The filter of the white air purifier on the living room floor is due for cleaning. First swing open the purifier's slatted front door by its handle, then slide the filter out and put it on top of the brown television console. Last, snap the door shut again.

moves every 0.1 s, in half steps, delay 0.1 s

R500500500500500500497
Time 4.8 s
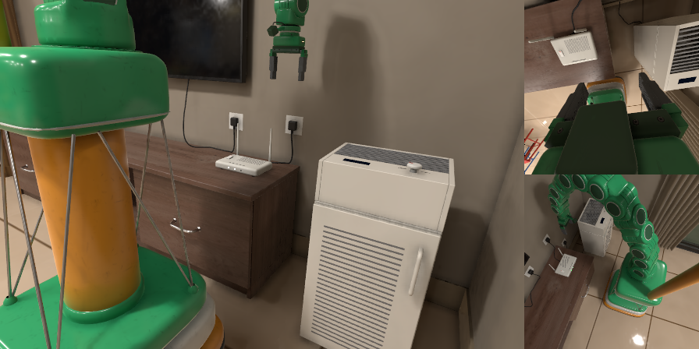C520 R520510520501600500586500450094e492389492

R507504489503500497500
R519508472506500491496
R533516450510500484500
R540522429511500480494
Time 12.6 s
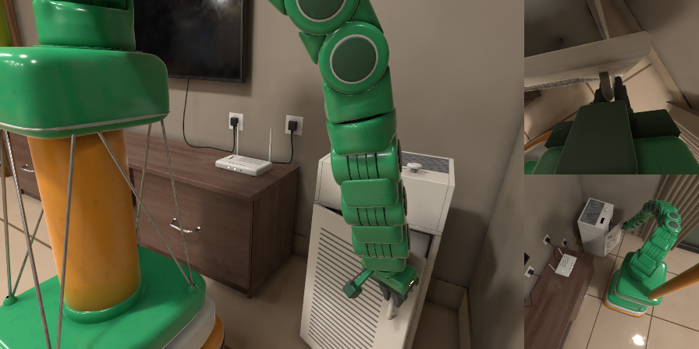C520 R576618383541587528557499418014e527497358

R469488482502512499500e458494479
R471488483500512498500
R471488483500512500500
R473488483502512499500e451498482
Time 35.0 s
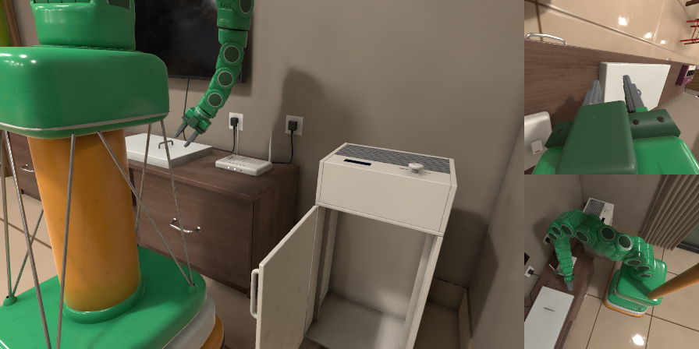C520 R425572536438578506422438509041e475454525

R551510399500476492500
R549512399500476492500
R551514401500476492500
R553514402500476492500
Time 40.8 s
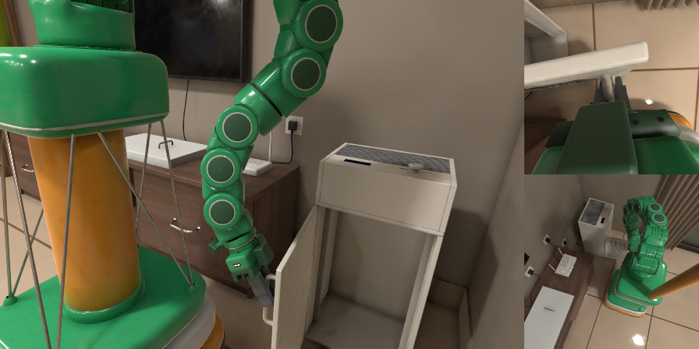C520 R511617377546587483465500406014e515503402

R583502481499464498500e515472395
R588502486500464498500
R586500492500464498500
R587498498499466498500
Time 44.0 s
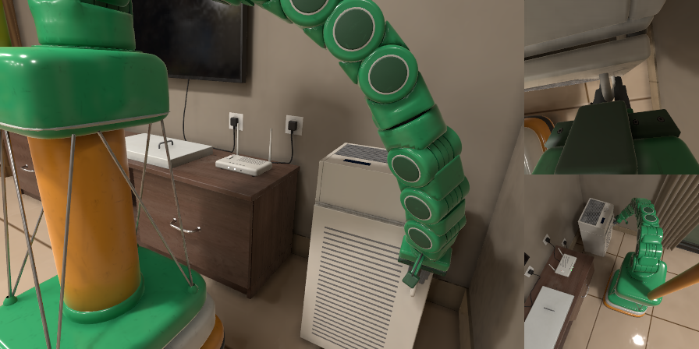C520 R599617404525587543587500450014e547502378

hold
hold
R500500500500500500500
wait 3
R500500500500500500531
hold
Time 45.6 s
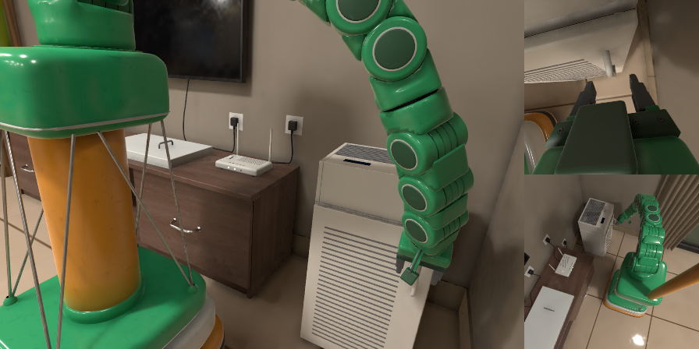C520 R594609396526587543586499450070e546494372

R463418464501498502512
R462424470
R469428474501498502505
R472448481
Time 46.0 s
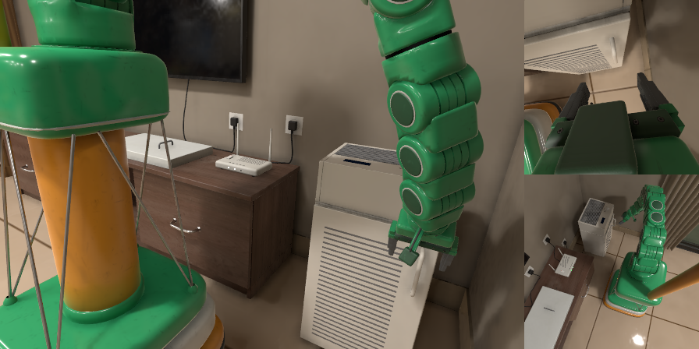C520 R586593389526587543587499450094e543475365

R485462486
R489482495
hold
hold
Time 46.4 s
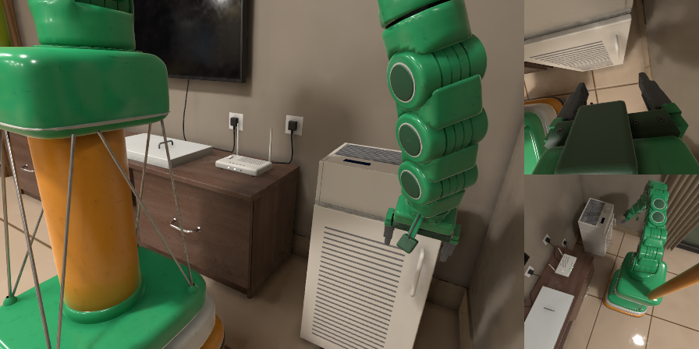C520 R583586386525587543587500450094e541466362

hold
hold
hold
hold
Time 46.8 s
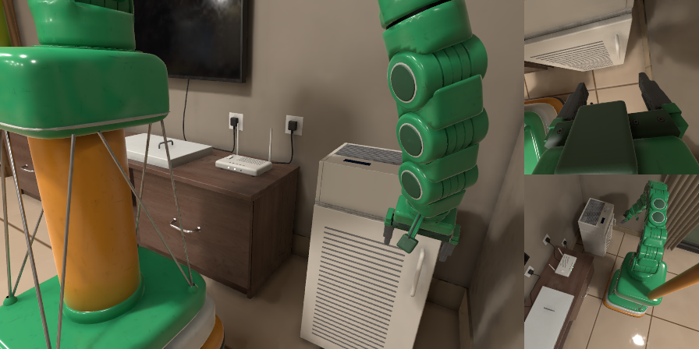C520 R583586386524587543587500451094e541466362

hold
hold
hold
hold
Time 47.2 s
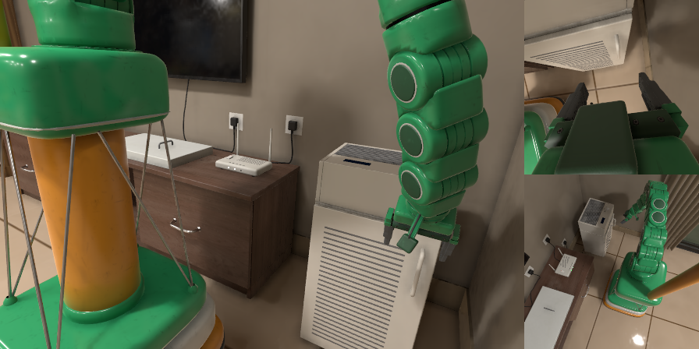C520 R583586386524587543587500451094e541466362

done
